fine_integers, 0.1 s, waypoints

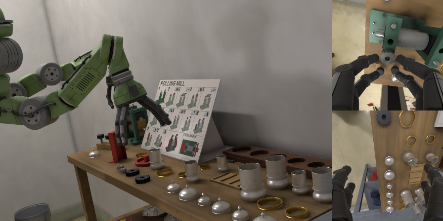R 380 -499 183, 15 -15 -98, 99 1 15, 126, tips 18 -74 147, 18 74 147, -18 74 147, -18 -74 147. L 603 190 176, -11 -1 -99, 16 -99 0, 30, tips 18 23 146, 18 -23 147, -18 -23 147, -18 23 146. Base. Camera -134 -1593 430, 47 87 -16, 85 -50 -17
38019,-49909,18349,20718,20749,-31,12610,1842,-7385,14667,1842,7367,14672,-1842,7368,14672,-1842,-7368,14672,60276,19011,17611,31220,2492,-1662,2988,1812,2275,14620,1842,-2313,14658,-1842,-2298,14654,-1842,2308,14634,0,0,0

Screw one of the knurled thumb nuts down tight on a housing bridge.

38013,-49976,18326,20709,20760,-100,12610,1842,-7381,14668,1842,7362,14674,-1842,7362,14675,-1842,-7362,14675,60330,18994,17529,31206,2585,-1662,2204,1812,1890,14621,1842,-1807,14658,-1842,-1792,14655,-1842,1977,14635,-4,-24,-1
